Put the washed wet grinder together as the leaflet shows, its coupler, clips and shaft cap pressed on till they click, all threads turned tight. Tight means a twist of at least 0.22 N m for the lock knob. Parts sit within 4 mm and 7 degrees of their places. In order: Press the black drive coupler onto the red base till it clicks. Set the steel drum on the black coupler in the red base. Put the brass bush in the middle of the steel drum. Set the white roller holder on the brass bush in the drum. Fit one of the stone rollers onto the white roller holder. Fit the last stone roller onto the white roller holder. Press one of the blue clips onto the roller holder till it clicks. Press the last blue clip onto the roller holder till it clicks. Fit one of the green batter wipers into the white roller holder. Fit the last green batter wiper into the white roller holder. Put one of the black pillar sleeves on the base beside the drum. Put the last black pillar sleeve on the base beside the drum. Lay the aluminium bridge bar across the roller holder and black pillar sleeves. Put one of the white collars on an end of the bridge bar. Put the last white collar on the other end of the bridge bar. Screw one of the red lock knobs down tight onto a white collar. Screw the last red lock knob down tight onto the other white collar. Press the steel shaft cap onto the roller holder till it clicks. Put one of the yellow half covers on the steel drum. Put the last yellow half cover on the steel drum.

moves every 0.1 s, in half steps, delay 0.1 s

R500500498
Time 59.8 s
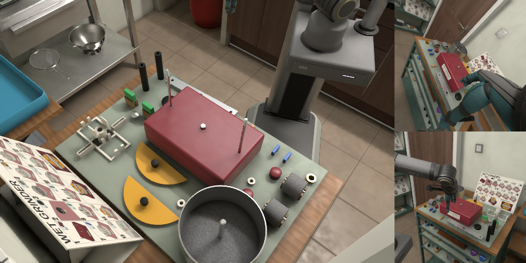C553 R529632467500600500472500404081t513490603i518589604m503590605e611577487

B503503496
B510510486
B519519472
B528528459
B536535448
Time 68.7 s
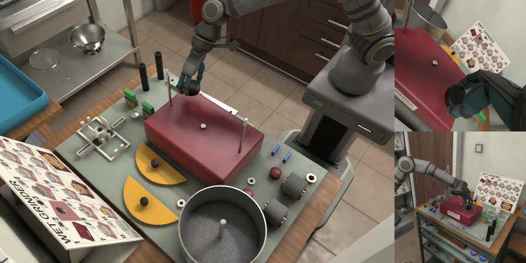C553 R499667409498600500435499424044t512512604i518569605m503569605e586592426

R539514375500500500500
R525524383
R515528409t504540485i499472493m501482495
R508528438t503533490i499477495m501485496
R503520468t502531491i499479496m501486497
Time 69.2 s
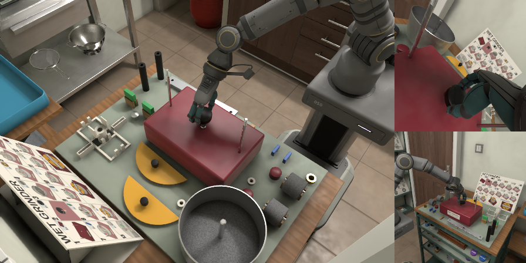C553 R506671386498600500435499424044t512512604i518569605m504569605e591589420

R501510484
hold
hold
hold
R500504502498500500500
R500508502
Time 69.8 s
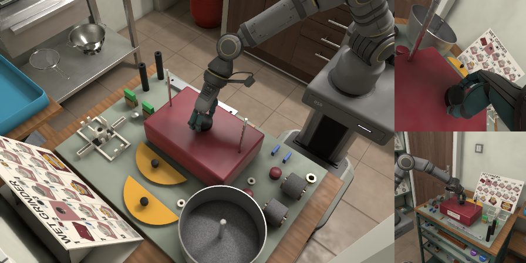C553 R506672383498600500435499424045t512512604i518569605m504569605e590590418

R500514502
R500516500
R500520500
R500522500
R498522500
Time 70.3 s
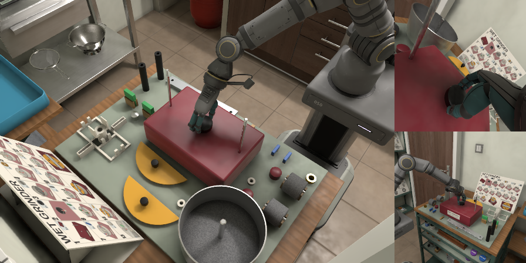C553 R506675384498600499435498424045t512512604i518569605m504569605e589591418

R500524500
R500524500t503532491
R500526500t504534490i499477495
R500526500t504537487i499475494m500484496
R500524500500500498500t505541485i499472493m500483496
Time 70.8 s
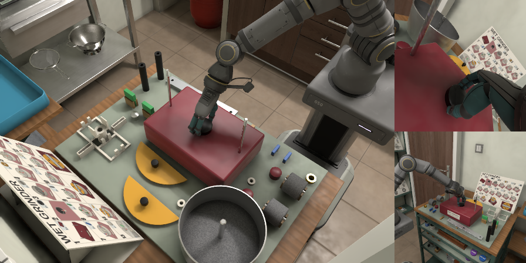C553 R506678384497600498435497424044t512512604i518569605m504569605e588592419

R500514500t505543483i499471492
R500504500
R498502500
hold
hold
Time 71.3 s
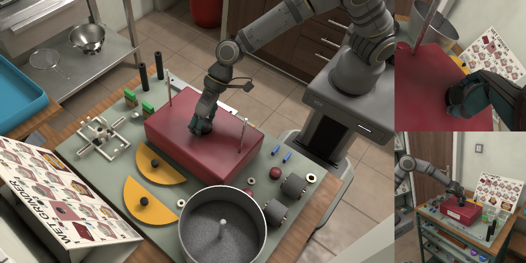C553 R506678384498600498435497424044t512512604i518568605m503569605e588592419

R500504500
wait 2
R500498500t503537488i499476495m501485497
R500492500t502531491i499480496m501488497
Rt501528493i499482497m501489498
Rt501520496i500487498m501491498
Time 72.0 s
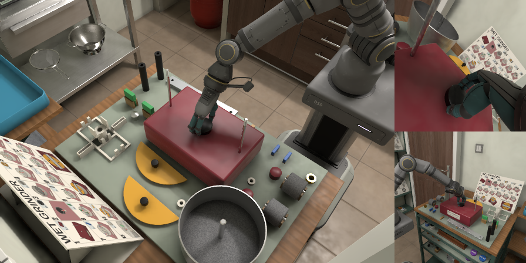C553 R506677384498600498435498424044t513512604i518569605m503569605e588592419

Rt500516498i500490499m501493499
Rt500515498i500491499
Rt500517498i499490499
Rt501519497i499489499
Rt501520497
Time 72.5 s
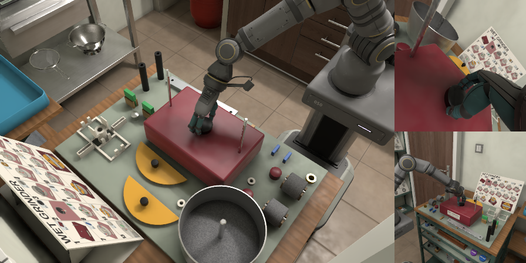C553 R506677384498600498435498424046t512511604i518569605m503569605e588591419

R498504500t501519497
Rt500510499i500494499m500496499
R500504500t500499500i500499500m500499500
R500502500t500499500i500501500m500501500
Rt500499500i500502500m500502500
Rt500499500i500502500m500502500
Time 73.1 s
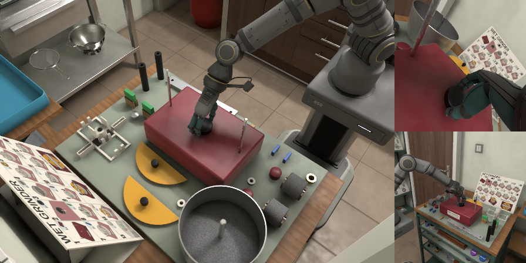C553 R506677384498600498435498424049t512509604i518570605m503570605e588592419

Rt500498500i500503500m500503500
Rt500494500i500504500m500504500
Rt500496500i499503500m500503500
Ri499501500m500501500
hold
R500498500
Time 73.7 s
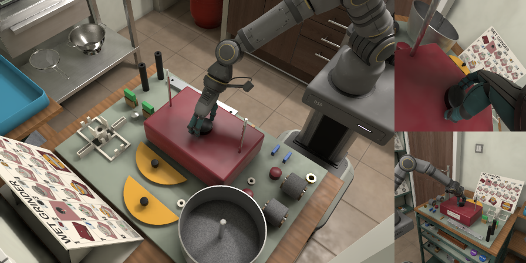C553 R506677384498600498435498424058t512504604i518575605m503575605e588592419

R500496500t501500500
Rt501505500i500494500m500495500
hold
Rt500505500m500495500
Rt500505500i501500500m500495500
Rt500504500i500497500m500499500
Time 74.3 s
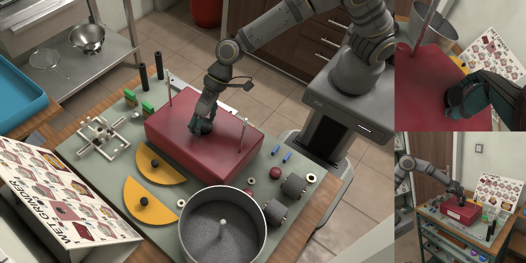C553 R506677384498600498435498424050t513508604i518570605m503571606e588592419

Rt500510499i500493499m501497499
Rt501516498i499489499m501495498
Rt501516498i499489499
Rt501517498i499488499m500493499
hold
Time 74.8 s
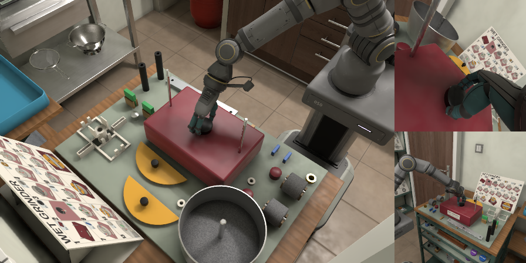C553 R506677384498600498435498424047t513510604i518569605m504570605e588592419

hold
R500488500t502528494i499481497m500489498
R500478500t503541486i499471493m501484496
R500470500t504543484i499470492m501484496
R500470500t504543484m501483496
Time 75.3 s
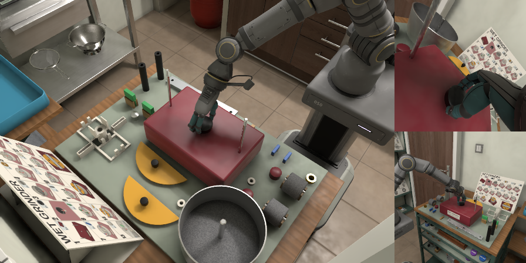C553 R506675384498600498435498424044t513511604i517567605m503569605e589591419

R498478500i500470491
Rt504543483
hold
R500498500
hold
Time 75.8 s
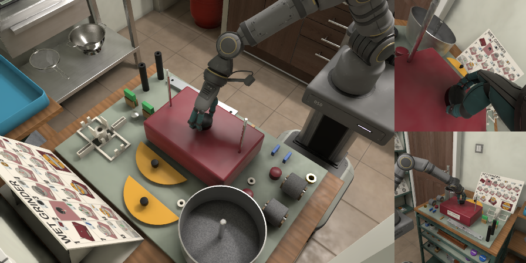C553 R506672384498600498435498424043t513512604i521567605m503569605e590590419

hold
R500506500498500498500
R500514500
R498520500498500498500
R498522500
R500522500
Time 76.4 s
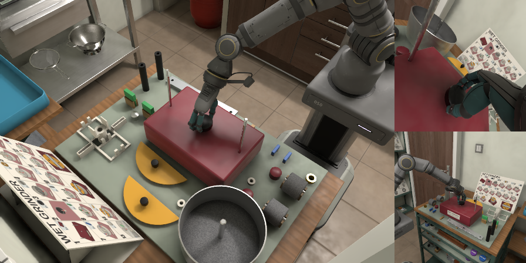C553 R506674384500600498435498424043t513512604i521567605m503569605e589591419

R500524500
R500526500
R500526500
R500526500
R500530500
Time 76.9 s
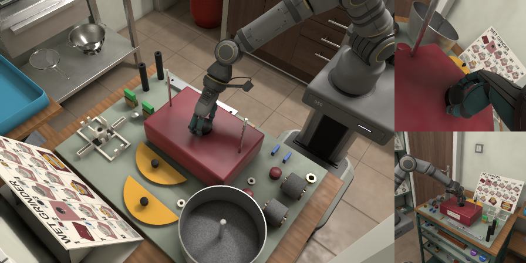C553 R506678384499600497435497424043t513512604i521567605m504569605e587592419

R500530500
hold
R500518500
R500508500
R500506500
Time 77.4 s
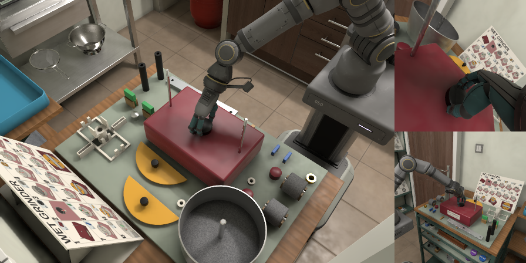C553 R506678384499600498435498424043t513512604i521566605m503569605e587592419

hold
hold
hold
R500500500t504540486i496473493m500484496
R500494500t503533490i496478495m500486497
R498492500t502529493i497481497m501488498
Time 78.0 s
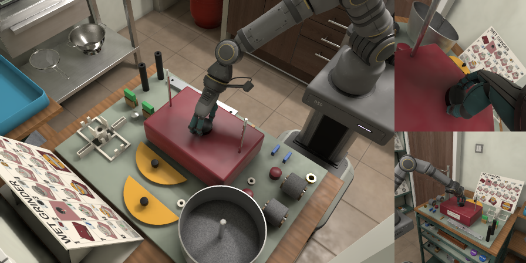C553 R506677383499600497435497424043t513512604i520567605m503569605e588592419

Rt502525494i498483497m501489498
Rt501523495i499484497m501490498
Rt501522496i499485497m501491498
R500500500t501520497i499486498
Rt501520497i499487498m501492499
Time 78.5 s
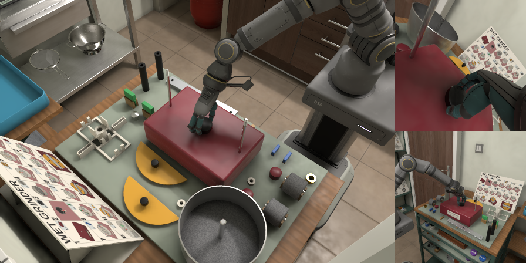C553 R506677383500600498435498424045t512511604i519567605m503569605e588592419

Rt501519497i499488498m500493499
R500504500i499489498
Rt500510499i499494499m500496499
R500504500t500499500i500499500m501500500
Ri500501500m500501500
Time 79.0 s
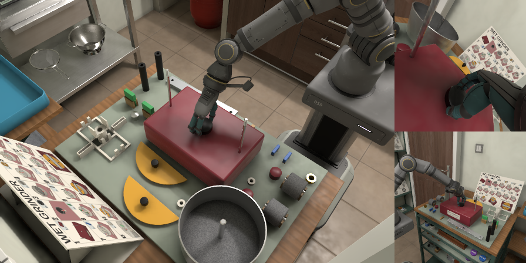C553 R506677383500600498435498424046t512510604i519568605m503569605e588592419

Rt500499500i500501500m500502500
Rt500499500i500502500m500502500
Rt500498500i500502500m500503500
Rt500494500i499506500m500505500
Rt500496500m500503500
Ri499503500m500501500
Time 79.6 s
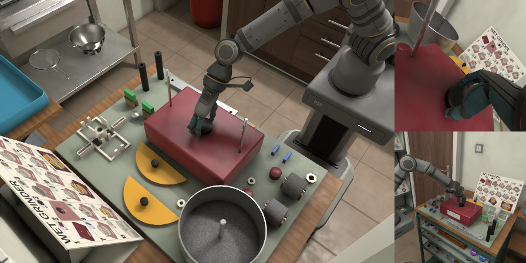C553 R506677384500600498435498424056t512505604i519573605m503574605e588592419

Ri499500500
hold
R500496500t500501500
R500494500t500506500i500495500m500495500
hold
Ri500495500m500495500
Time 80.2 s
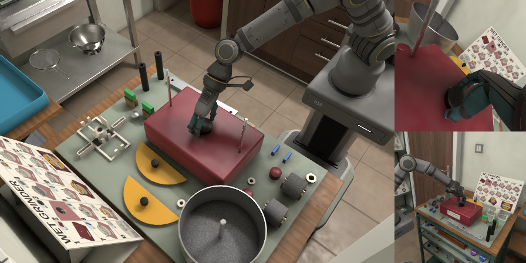C553 R506677384500600498435498424053t512506604i518572605m503572606e588592419

Rt501500500i500495500m501500500
Rt501505500i500497500m500498499
Rt501512499i499493500m500496499
Rt501518498i499490499m500494499
hold
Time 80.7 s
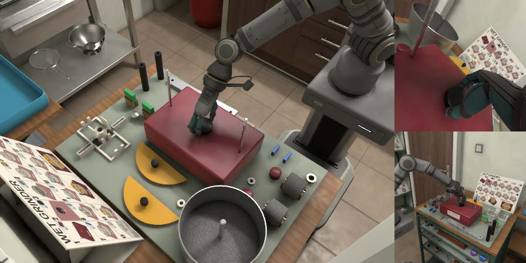C553 R506677384500600498435498424048t513509604i518569605m503571605e588592419

Rt500517498i500488499m501492499
hold
hold
R500490500t501528494i499482497m500489498
R500480500t504541485i498473492m500484496
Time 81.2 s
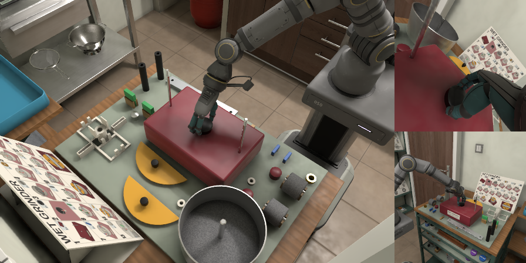C553 R506677383500600497435498424046t513510604i519568606m504570605e588592419

R500472500t504543484i498472492m500483496
R498470500t504543483i499470491m501482495
hold
R500488500
Rt503537488i497475494m500484497
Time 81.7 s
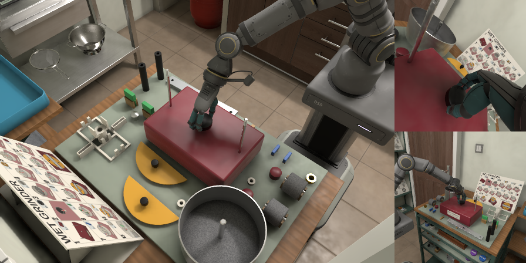C553 R506672383499600498435498424043t512512604i520567605m504569605e590590419

Rt503531491i497479495m500486497
hold
Rt504532491
R500502500498500498500
R498510498
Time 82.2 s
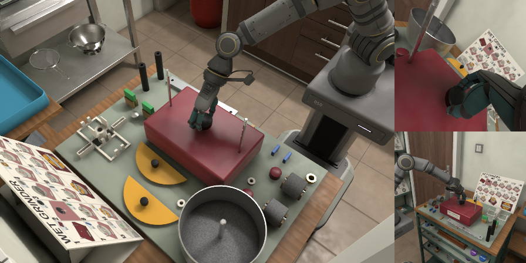C553 R506672384500600498435498424044t512512604i519567605m503569605e590590419

R499516496499500496500
R501522496
R500522498
R500524500
R500526500
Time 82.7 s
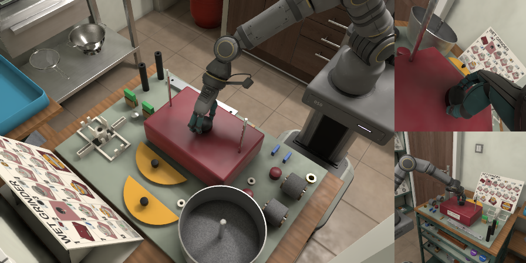C553 R506676383502600497435499424044t513511604i519567605m503569605e588592419

R500528500
R500526500
R500532500t503535490i498478495e489510494
R500534500t504538487i498475494m501485497e489512494
R500534500t504542484i499473492m501484496e489510494
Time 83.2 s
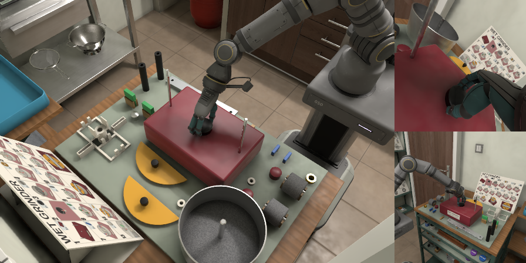C553 R506678383501600496435498424044t513511604i518567605m503568605e587593419

R500528500t505544483i499471491m501483496e492508497
R500516500
R500510500
hold
R500510500
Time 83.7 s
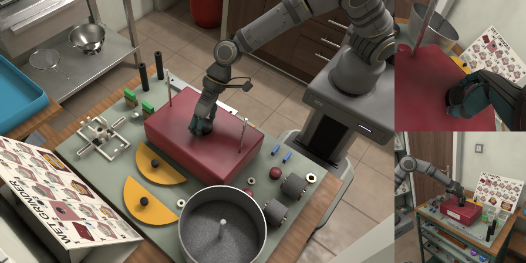C553 R506678383501600497435498424043t513511604i519566605m503568605e587593418

hold
hold
R500500500t504541485i498474492m500485496
R500492500t503534490i498478495m500487498
R500490500t502530492i499481496m501489498
Rt502527494i499483497m501490498
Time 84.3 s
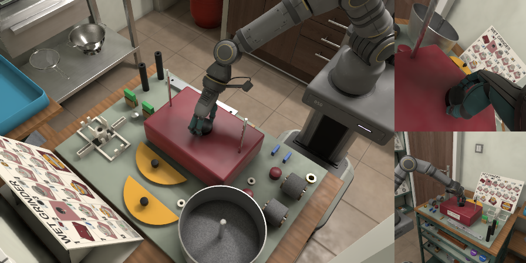C553 R507678383501600497435498424044t513511604i518566605m502568605e587592418

Rt502524495i499485497m501491498
Rt501523496i499486498
Rt501522496i499487498m501492499
Rt501521497
R500494500t502532492i499480496m501488498
R500496500t504544484i499472492m501483496
R500498500t501524495i499485497m500492498
Rt500499500i500501500m500501500
Rt500498500i500502500m500502500
Rt500498500i500502500m500502500
Rt500499500i500502500m500502500
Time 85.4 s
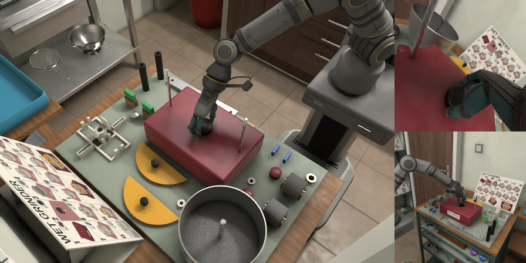C553 R506677383501600497435498424048t513508605i518568605m503570606e587592418

Rt500498500i500503500m500503500
Rt500492500i499509500m500508500
Rt500490500i499510500m501510500
Rt500493500m501507500
hold
R500496500
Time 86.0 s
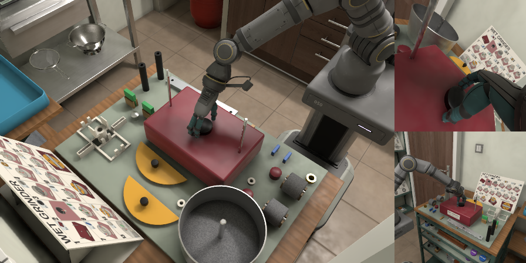C553 R506677383502600497435499424069t513498605i517579605m504580606e587592418

R500486500
R500472498
R501458494
R504450474t500505500i500495500m500495500
R511446447t500510500i500489500m500490500
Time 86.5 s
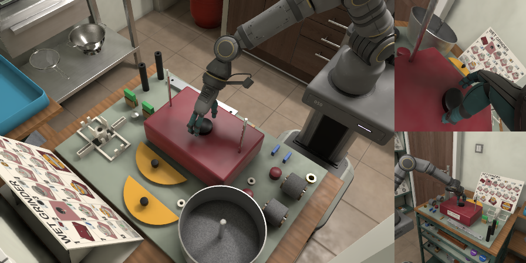C553 R507674383501600497435498424069t513498605i517580605m504580606e589591418

R518446416t500511500i500489500m500489500
R528448389498504502500t500510500i500489500m500488500
R535452372495508505500t500510500i500489500m500488500
R540458365492514509500t500510500i500495500m500492500
R549468362490518513500t500509500i500494500m500494500
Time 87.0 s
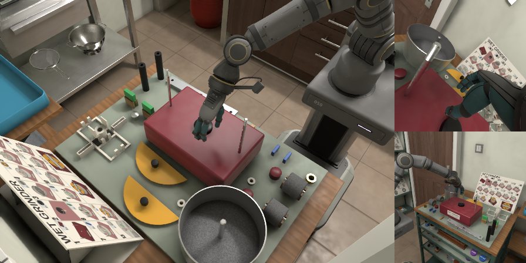C553 R510663366501600496434497425041t513511605i517565606m504565606e594589413

R559480364487524516500t500503499i500495499m500497499
R572498370487526518500t501516496i500485497m500491498
R584518380487526518500t500502499i500498499m500498499
R590534393489522516500t501514496i500493498m500495498
R590542407492516513500t499494502i500506502m500503501
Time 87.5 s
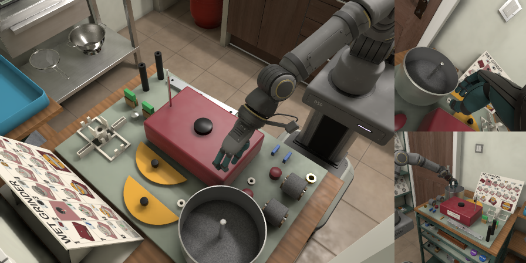C553 R524661337488599489423484439017t513525603i517554604m504556604e609589400

R579544426494512509500
R557540448
R535532471
R516520486
R505508495500500502500
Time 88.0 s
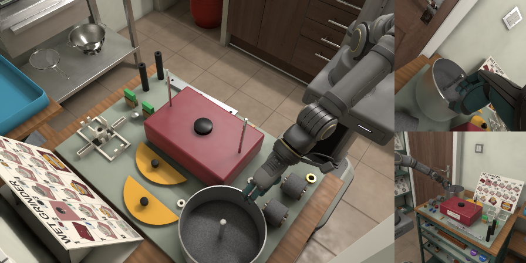C553 R536669325482598487420478445025t512520605i517558606m504558605e618593391

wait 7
R498500502
hold
hold
hold
R498514500
